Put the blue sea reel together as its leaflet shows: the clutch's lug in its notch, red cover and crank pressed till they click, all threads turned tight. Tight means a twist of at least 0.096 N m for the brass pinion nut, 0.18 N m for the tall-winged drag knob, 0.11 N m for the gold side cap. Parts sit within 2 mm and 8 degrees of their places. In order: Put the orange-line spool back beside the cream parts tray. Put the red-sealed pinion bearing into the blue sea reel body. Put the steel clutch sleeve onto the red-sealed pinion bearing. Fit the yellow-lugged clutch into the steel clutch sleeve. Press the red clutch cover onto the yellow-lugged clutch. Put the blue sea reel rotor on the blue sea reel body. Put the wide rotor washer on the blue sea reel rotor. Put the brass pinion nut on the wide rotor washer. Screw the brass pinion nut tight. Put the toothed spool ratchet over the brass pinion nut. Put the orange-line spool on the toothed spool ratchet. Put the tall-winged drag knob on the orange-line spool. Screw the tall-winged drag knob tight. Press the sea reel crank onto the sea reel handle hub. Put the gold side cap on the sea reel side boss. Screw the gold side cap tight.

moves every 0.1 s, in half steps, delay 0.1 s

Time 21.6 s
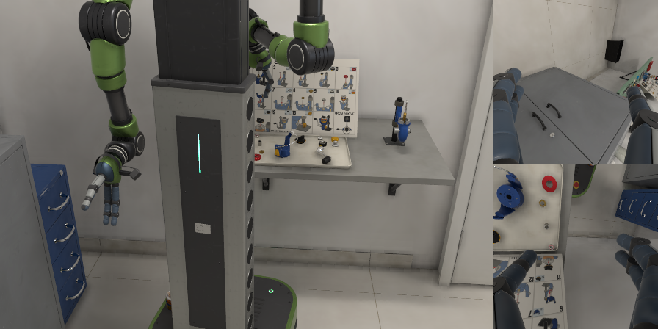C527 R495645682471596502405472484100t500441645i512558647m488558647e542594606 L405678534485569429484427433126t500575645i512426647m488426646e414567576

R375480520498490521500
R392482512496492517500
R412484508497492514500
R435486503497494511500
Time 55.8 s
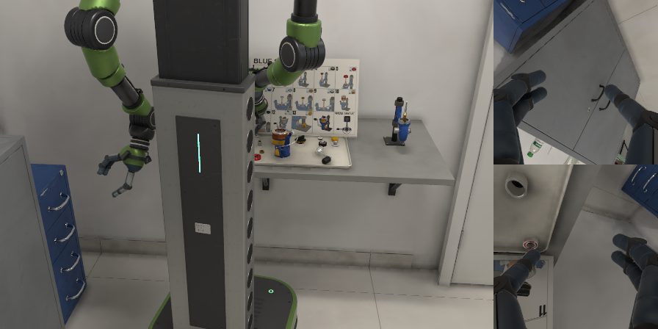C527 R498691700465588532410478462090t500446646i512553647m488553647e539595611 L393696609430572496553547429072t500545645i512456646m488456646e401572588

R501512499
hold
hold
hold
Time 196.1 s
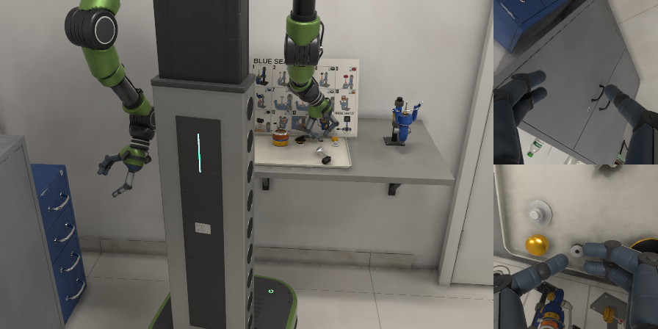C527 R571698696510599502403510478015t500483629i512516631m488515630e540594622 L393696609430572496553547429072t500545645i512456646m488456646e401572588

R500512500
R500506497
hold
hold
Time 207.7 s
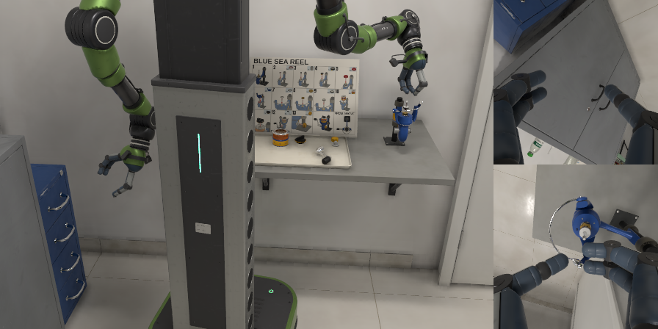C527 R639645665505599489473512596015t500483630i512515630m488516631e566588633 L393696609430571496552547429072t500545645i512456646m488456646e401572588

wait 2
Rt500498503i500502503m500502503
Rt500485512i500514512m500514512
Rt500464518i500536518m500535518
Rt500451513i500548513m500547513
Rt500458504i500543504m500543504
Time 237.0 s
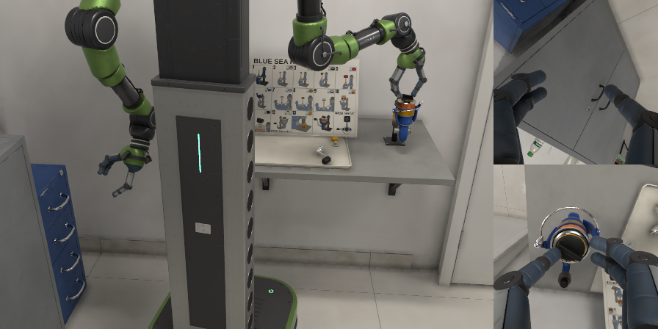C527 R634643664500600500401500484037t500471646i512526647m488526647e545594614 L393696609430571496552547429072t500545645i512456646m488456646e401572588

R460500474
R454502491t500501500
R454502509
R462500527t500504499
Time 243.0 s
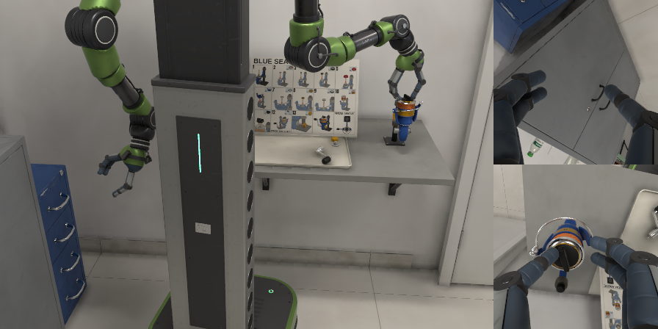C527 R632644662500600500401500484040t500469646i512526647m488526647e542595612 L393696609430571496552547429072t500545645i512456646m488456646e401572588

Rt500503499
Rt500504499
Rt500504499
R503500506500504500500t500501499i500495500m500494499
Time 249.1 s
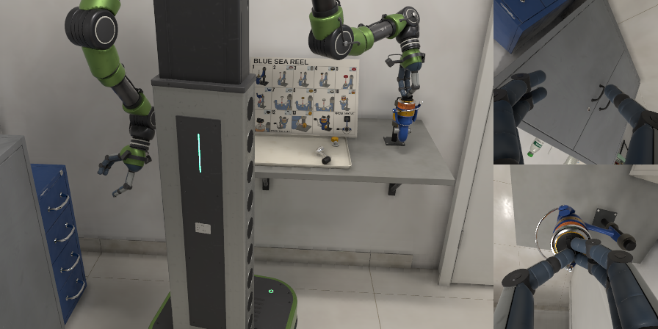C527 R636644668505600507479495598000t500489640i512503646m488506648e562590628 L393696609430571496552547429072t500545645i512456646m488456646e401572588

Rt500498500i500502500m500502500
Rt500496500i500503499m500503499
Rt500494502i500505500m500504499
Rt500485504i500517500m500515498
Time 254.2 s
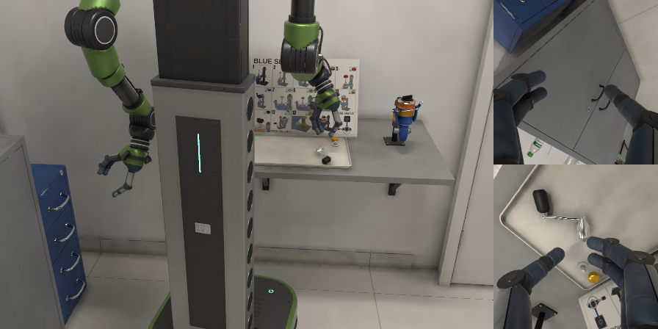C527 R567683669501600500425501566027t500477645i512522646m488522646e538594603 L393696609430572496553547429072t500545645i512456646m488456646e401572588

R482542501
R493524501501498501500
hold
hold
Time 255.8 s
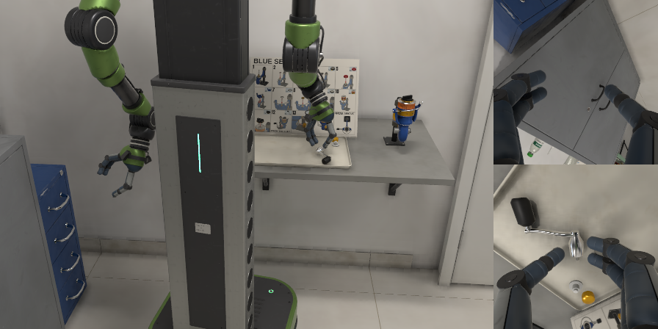C527 R565692669500600500424500565027t500477645i512522646m488522646e538595606 L393696609430572496553547429072t500545645i512456646m488456646e401572588

R500530500
R500522500
hold
hold
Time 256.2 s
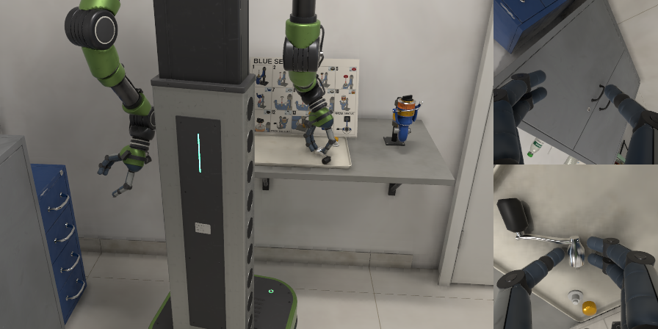C527 R565696669500600500424500565027t500477645i512522646m488522646e539595609 L393696609430572496553547429072t500545645i512456646m488456646e401572588

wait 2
R500500500499498501500t500504500i500495500m500496500
hold
Rt500504500m500496500
Rt500504500i500495500m500496500
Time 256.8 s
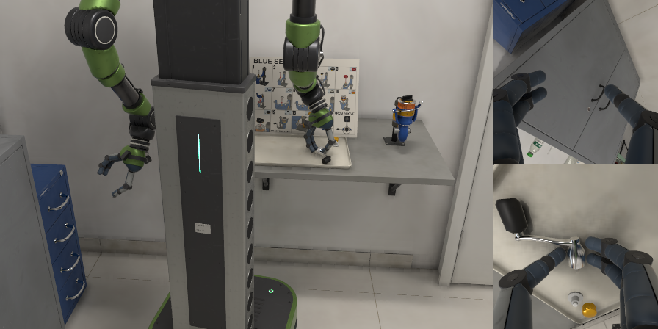C527 R565697669500600500423500564021t500481645i512518646m488519646e539595609 L393696609430571496553547429072t500545645i512456646m488456646e401572588

Rt500504500i500495500m500496500
Rt500499500m500501500
Rt500504499i500497499m500497499
Rt500514494i500490496m500489496
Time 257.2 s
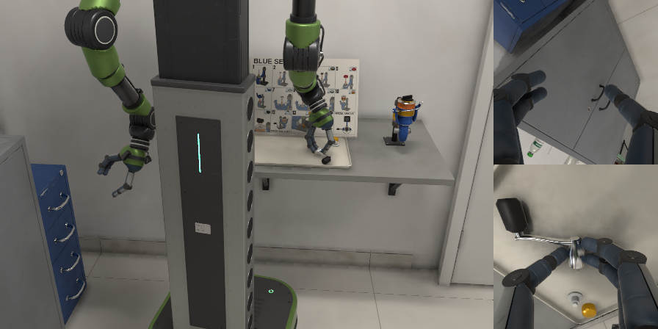C527 R565697669500600500423500564018t500481645i512515647m488518646e539595609 L393696609430572496553547429072t500545645i512456646m488456646e401572588

Rt500520491i500487494m500485494
Rt500518492i500487494m500486495
Ri500486494
hold
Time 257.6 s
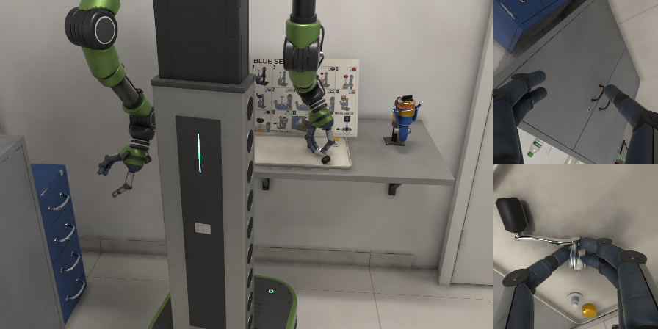C527 R565697669500600500423500564014t500484644i512514646m488517646e539595609 L393696609430571496553547429072t500545645i512456646m488456646e401572588

hold
R500492500
R500482500501502501500
R501470499503502503500
R506458497507506507500
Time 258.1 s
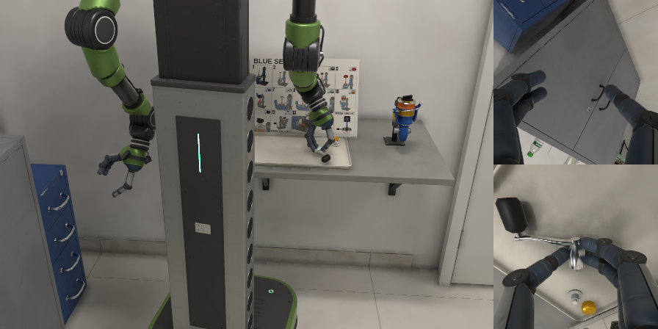C527 R565694669499600500424499565014t500484644i512514646m488517646e539595607 L393696609430571496552547429072t500545645i512456646m488456646e401572588

R519440494516514515500
R532424490527522524500
R547414484541530530500
R559412481554534535500t500517493i500485494m500485495
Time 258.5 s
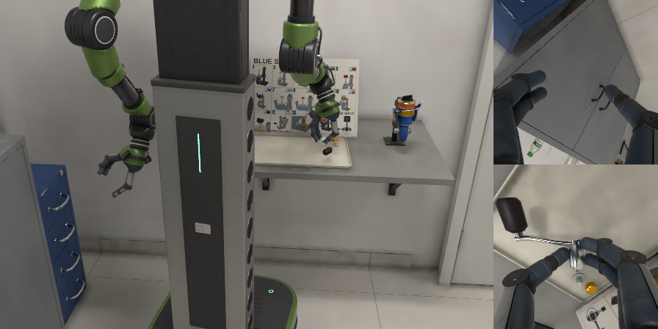C527 R569683668488598514432481571014t500484644i512514646m488517646e534594598 L393696609430571496552547429072t500545645i512456646m488456646e401572588

R564416482559536535500t500520491i500483493m500483494
R566422480564538534500t500522490i500481492m500481493
R566428483567538531500t500523489i500480491m500480492
R564434484570536528500
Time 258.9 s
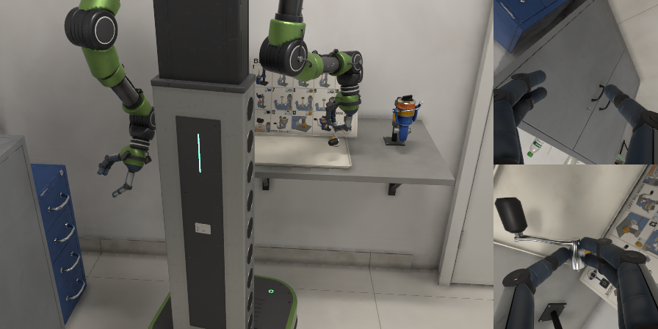C527 R579669666475582551456443570014t500484644i512514646m488516646e522592596 L393696609430571496552547429072t500545645i512456646m488456646e401572588

R566440486570536526500
R566444486570534523500
R566446486571534521500
R568446489573534520500
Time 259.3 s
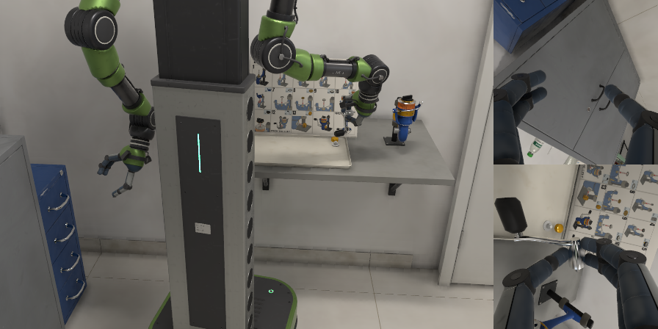C527 R590659665478550583479414547014t500484644i512514646m488516646e519592605 L393696609430572496553547429072t500545645i512456646m488456646e401572588

R570446490574534519500
R570444493573534517500
R572444496572534513500
R572446499566532510500
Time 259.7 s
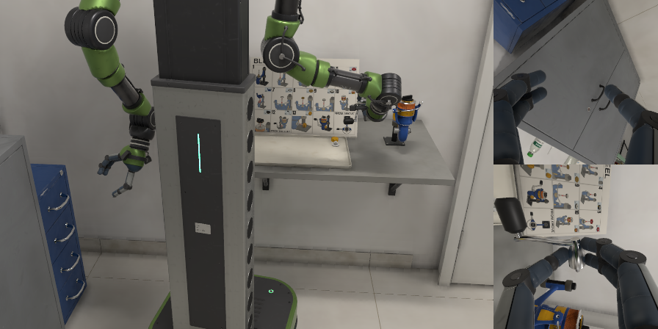C527 R602649664493509599495401509014t500484644i512514646m488516646e525594610 L393696609430572496553547429072t500545645i512456646m488456646e401572588

R571452503558530507500
R565460506547524503500
R552470509532518503500
R536480510521512502500
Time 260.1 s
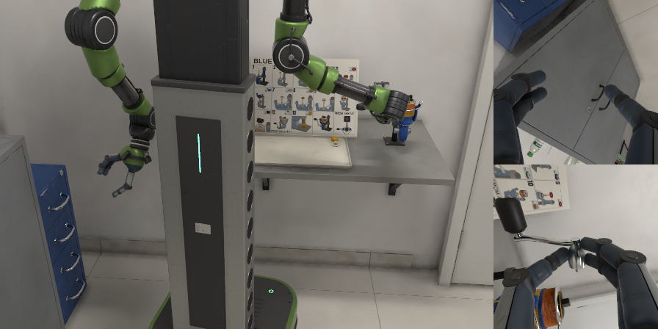C527 R613641665507480598498402480014t500484644i512514646m488516646e533594611 L393696609430571496552547429072t500545645i512456646m488456646e401572588

R521488508
R510494505506504500500
hold
R500500500
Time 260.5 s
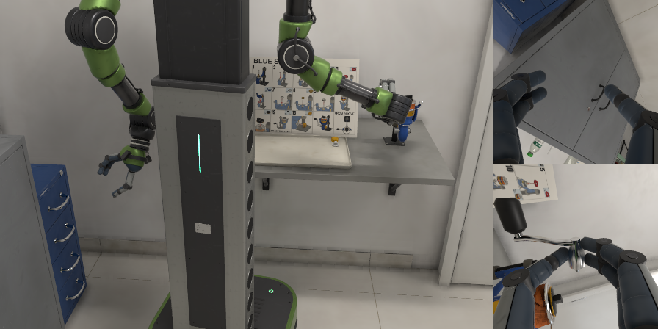C527 R616639666511475596498403475014t500484644i512514646m488516646e534594610 L393696609430571496552547429072t500545645i512456646m488456646e401572588

hold
hold
R500502500 L500502500
R500512500e500512500 L500512500e500512500
R500524500e500526500 L500526500e500526500
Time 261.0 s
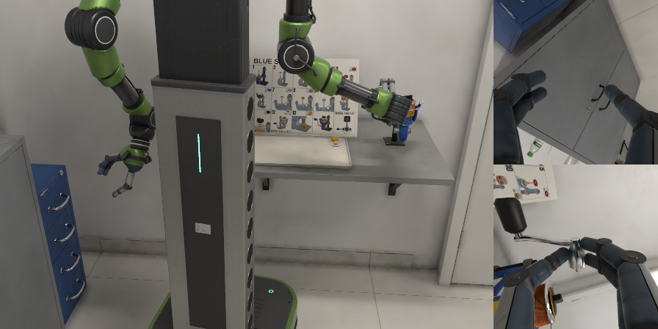C527 R616640666511475596498403475014t500484644i512514646m488516646e534595610 L393696609430571496552547429072t500545645i512456646m488456646e401573588

R500540500e500542500 L500542500e500542500
R499554501e503550500 L500554500e503552503
R499564501e506554500 L500564500e504560507
R501562501e504554499 L500560500e503558506
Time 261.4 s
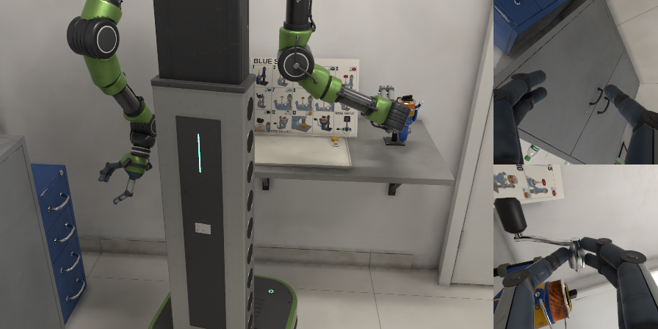C527 R616648666511475596498403475014t500484644i512514646m488516646e535602610 L393705609430571496553547429072t500545645i512456646m488456646e401581589

R501556501e503554500 L500556500e500556503
R500552500e500554500 L500552500e499554501
R500552500e500554500 L500554500e500554500
R500554500e500554500 L500554500e500554500
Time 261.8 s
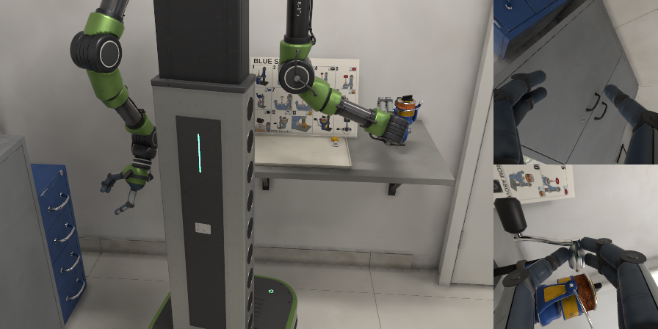C527 R616658666511475596498403475014t500484644i512514646m488516646e535611610 L393714609430571496553547429072t500545645i512456646m488456646e402590589

R500554500e500554500 L500554500e500554500
R500552500e497554500 L500552500e499552499
R500552500e497554500 L500552500e497554500
R499554501e500554500 L500554500e499554501
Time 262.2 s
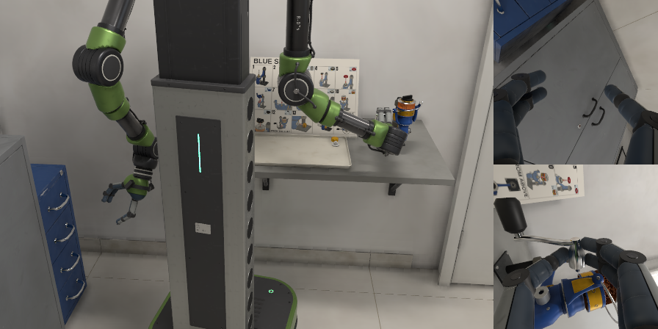C527 R616667666511475596498403475014t500484644i512514646m488516646e535620610 L393723609430572496553547429072t500545645i512456646m488456646e402599589

R499552501e500554500 L499552501e499552501
R499552501e500552500 L500552500e500552500
R500546500e497552500 L500546500e497548497
R500536500e493550501 L500536500e495542491
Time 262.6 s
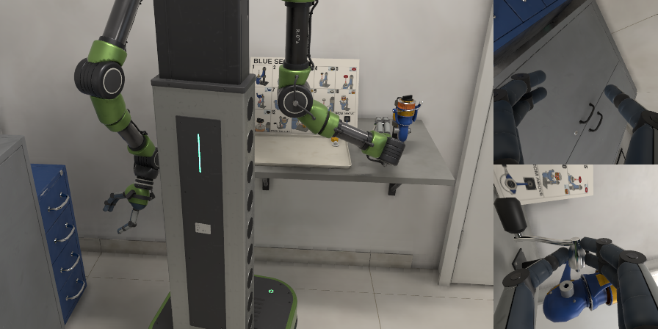C527 R616676666511475596498403475014t500484644i512514646m488516646e535629610 L393732609430571496553547429072t500545645i512456646m488456646e401608589

R500522500e493534501 L500522500
hold
hold
hold
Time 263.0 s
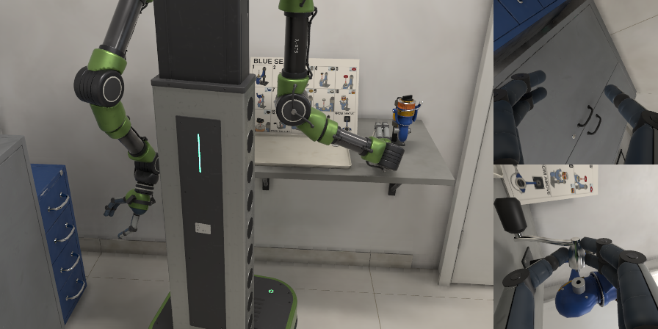C527 R616678666511475596498403475014t500484644i512514646m488516646e534633610 L393735609430571496552547429072t500545645i512456646m488456646e401611588

R511502500503500497500
R521504499506500495500
R524504500
R521502499
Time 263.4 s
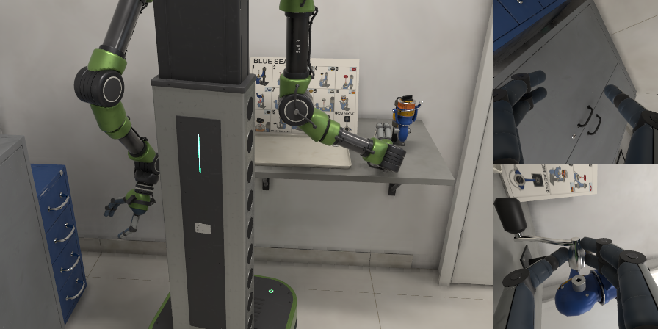C527 R618678666510473596496404473014t500484644i512514646m488516646e538634610 L393735609430571496553547429072t500545645i512456646m488456646e401611588

R513502499
hold
hold
Rt500522490m500480491
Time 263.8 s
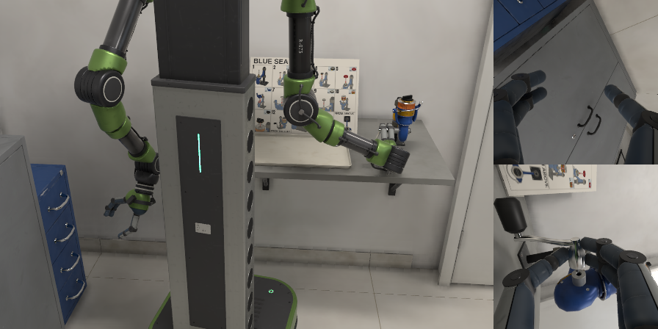C527 R620679666510472596495404473014t500484644i512514646m488516646e539634610 L393735609430571496552547429072t500545645i512456646m488456646e401611588

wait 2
R503498500499498499500t500528485i500476488m500475488
R504498499t500529484i500475487m500474487
hold
R504500499
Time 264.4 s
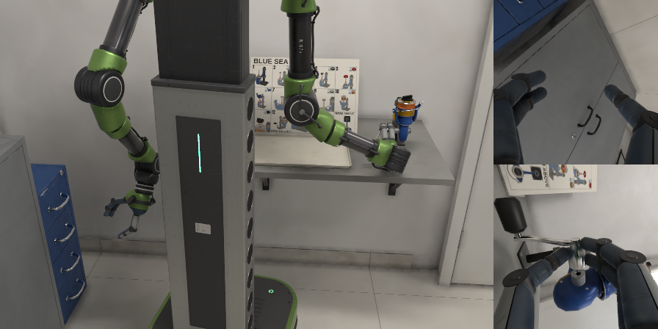C527 R621679666509473596495404473013t500485644i512514646m488516646e540634610 L393735609430571496552547429072t500545645i512456646m488456646e401611588

R506500500
R506500500
R506500500
R507500499
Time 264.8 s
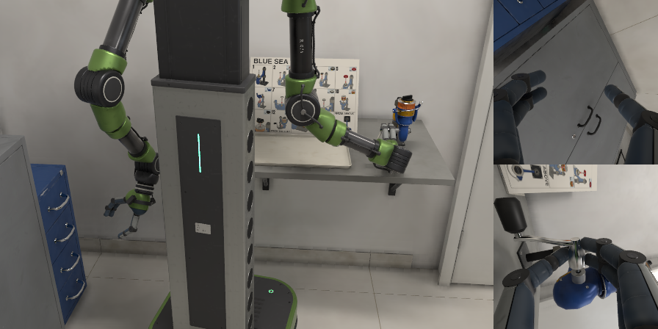C527 R621679666509473596495404473013t500485644i512514646m488516646e541634610 L393735609430571496552547429072t500545645i512456646m488456646e401611588

R510498499
R510498499
R513500499
R513500499
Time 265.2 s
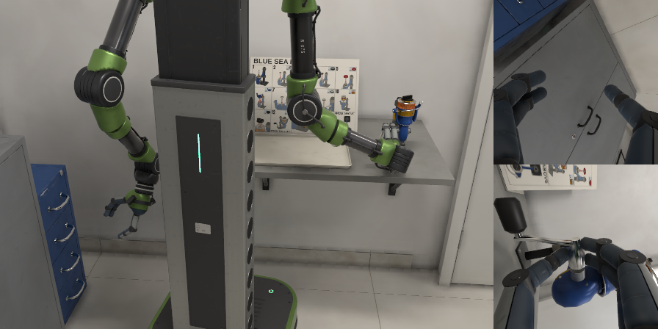C527 R623678665509473596495404473013t500485644i512514646m488516646e543633610 L393735609430571496552547429072t500545645i512456646m488456646e401611588

R510500499
R507500499
hold
hold
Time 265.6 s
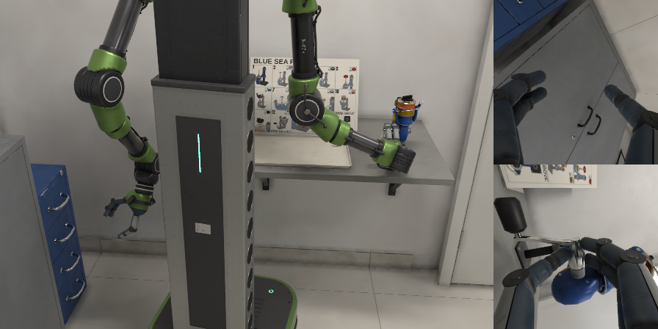C527 R624679665509473596495404473013t500485644i512514646m488516646e544633610 L393735609430572496553547429072t500545645i512456646m488456646e401611588

hold
R510500499
R516500499
R520500498
R524500497
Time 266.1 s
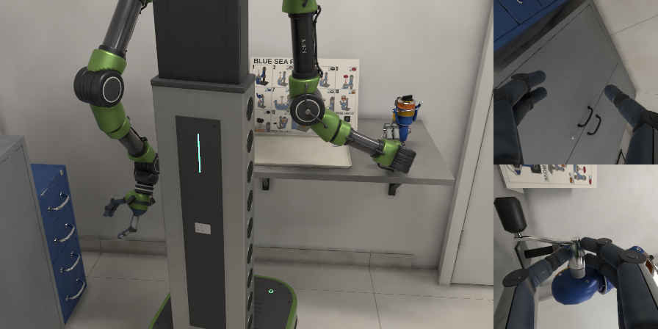C527 R624679665508473596495404473013t500485644i512514646m488516646e545633610 L393735609430572496553547429072t500545645i512456646m488456646e401611588

R527500497
R530500497t500530483i500475488m500475489
hold
hold
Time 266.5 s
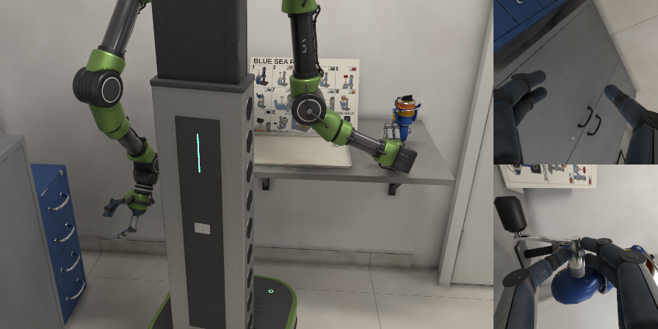C527 R624679665508473596495404473013t500485644i512514646m488516646e546633610 L392735609430572496553547429072t500545645i512456646m488456646e401611588

hold
R527500497500504500500
R521500497
R514500498
R507500499
R500500500
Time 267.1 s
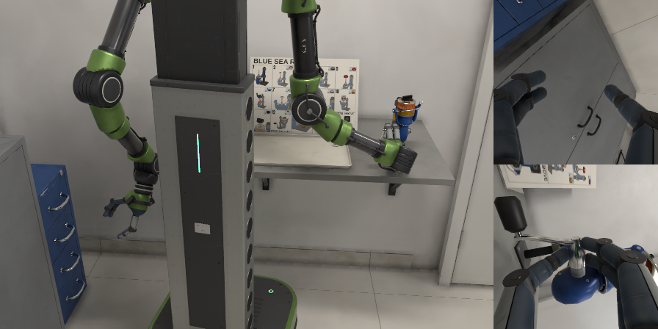C527 R624679665508472596495404473013t500485644i512514646m488516646e545633610 L393735609430572496553547429072t500545645i512456646m488456646e401611588

R496500501
R492500500
hold
hold
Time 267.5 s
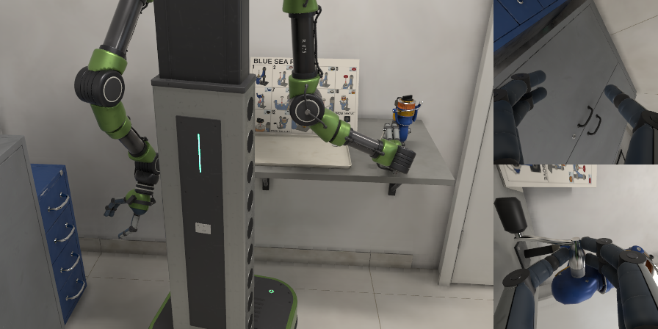C527 R624679665509473596495404473013t500485644i512514646m488516646e543633610 L393735609430571496552547429072t500545645i512456646m488456646e401611588

hold
R497500500t500523488i500481491m500481492
R500500500t500508497i500493498m500493498
Rt500499500i500501500m500501500
R500500500t500498500i500502500m500502500
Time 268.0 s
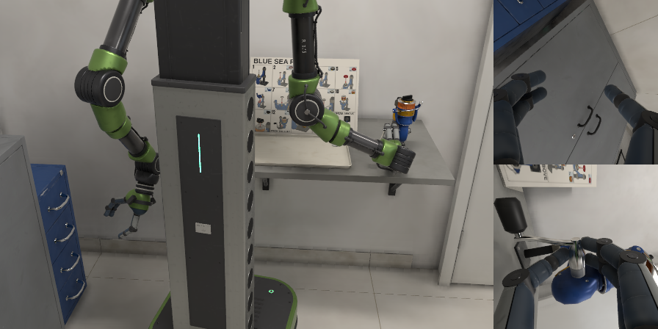C527 R624679665509473596495404473015t500484644i512515647m488517647e544633610 L393735609430571496552547429072t500545645i512456646m488456646e401611588

Rt500497500i500503500m500503500
Rt500497500i500503500m500503500
hold
Ri500504500
R499502490t500498501
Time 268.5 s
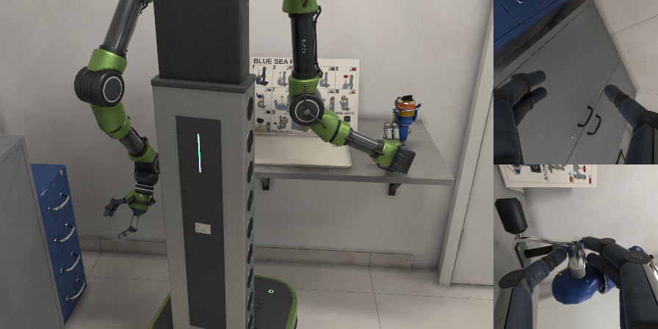C527 R624679665509473596495404473023t500480644i512519647m488521647e544633610 L393735609430571496552547429072t500545645i512456646m488456646e401611588

R497508473t500498501m500501500
R486508464493492498500t500498501
R470506465480480496500
R453498481465464491500t500499500
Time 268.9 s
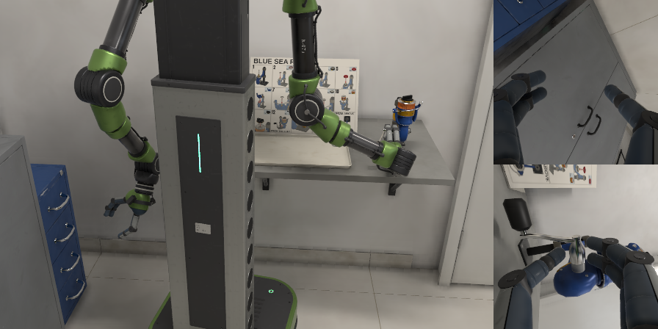C527 R623680661507475596495403475026t500478645i512521647m488522647e544633610 L393735609430571496552547429072t500545645i512456646m488456646e401611588

R439490504454452485500
R435486524444444478500
R438484536440440471500
R444484540438442465500
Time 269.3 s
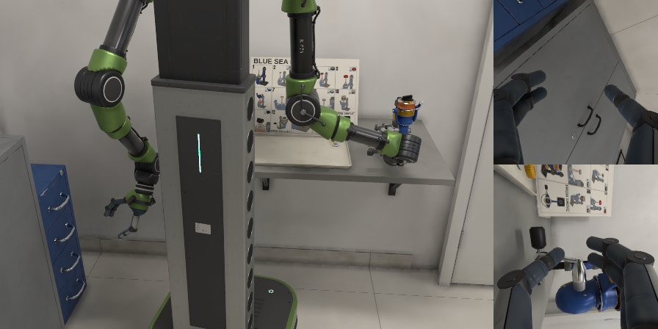C527 R611679663475507597487401503027t500477645i512522647m488522647e540634610 L393735609430571496552547429072t500545645i512456646m488456646e401611588

R447486543439444461500
R450488546441446456500
R454490548443448452500
R457490551443448449500
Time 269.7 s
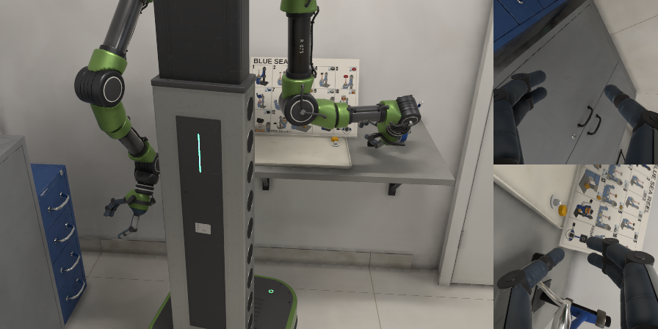C527 R603678669455542579462411526027t500477645i512522647m488522647e537634610 L393735609430571496552547429072t500545645i512456646m488456646e401611588

R455492552446448447500
R455496555447448445500
R455500558451448444500
R456502562456446443500
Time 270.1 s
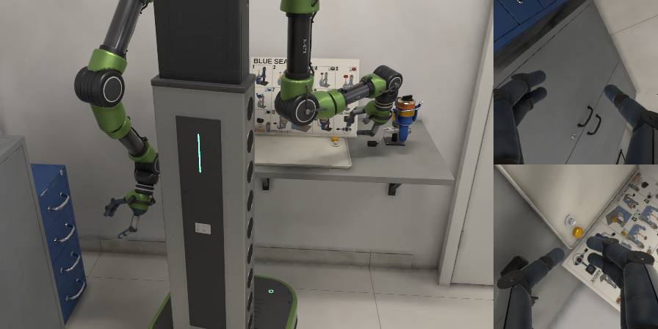C527 R594678677457580541425442533027t500477645i512522647m488522647e537634609 L393735609430571496552547429072t500545645i512456646m488456646e401611588

R458506566459444443500
R457514569464444443500
R460520569470444446500
R465528565477446451500
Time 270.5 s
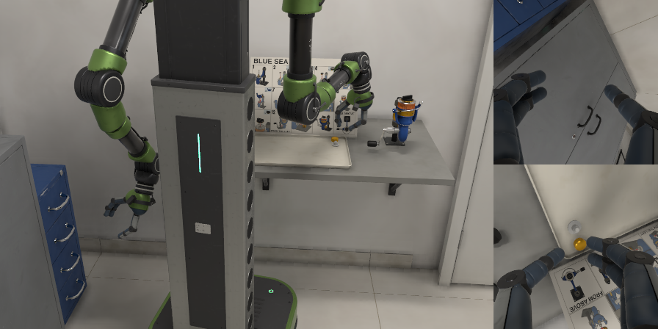C527 R588680686475596513405473517027t500477645i512522647m488522647e539634611 L393735609430571496552547429072t500545645i512456646m488456646e401611588

R472534555483452458500
R481536542492464467500
R489534526497476479500
R495528513500486489500
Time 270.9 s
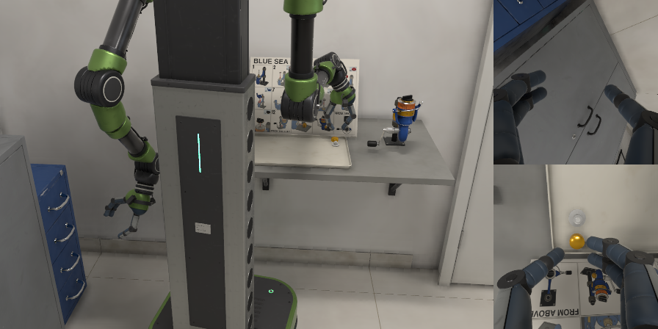C527 R584686695497600500400497493027t500477645i512522647m488522647e540634612 L393735609430572496553547429072t500545645i512456646m488456646e401611588

hold
hold
hold
R500500500500500500500
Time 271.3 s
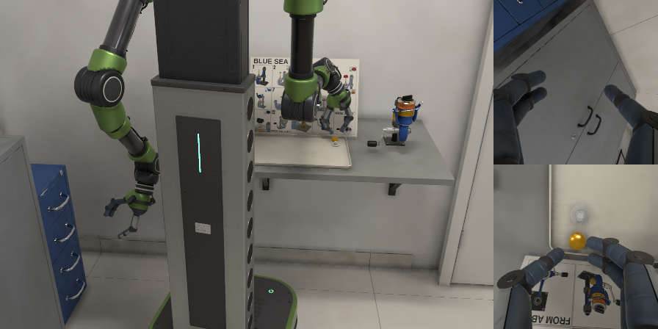C527 R584689696500600500401500488027t500477645i512522647m488522647e540634612 L393735609430571496552547429072t500545645i512456646m488456646e401611588

hold
R500502500
R500516500
R499530499
R500536497
